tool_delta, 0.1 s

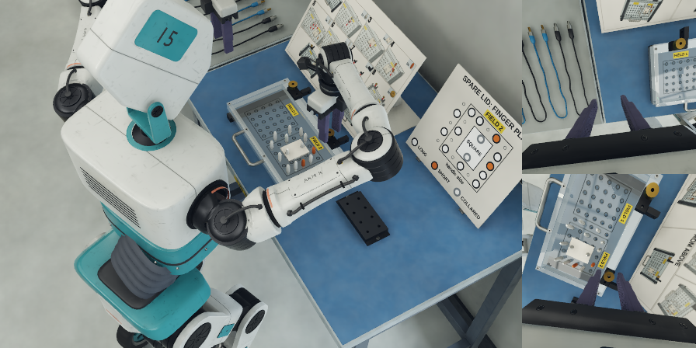R 124 1318 1057, 0 100 0, 71 0 70, 37. L -151 1273 1348, 0 100 0, 46 0 -89, 56. Base. Camera 1402, -3 82 58, 100 4 0

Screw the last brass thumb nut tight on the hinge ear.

R500500500500500486496 L500500500 B500500500
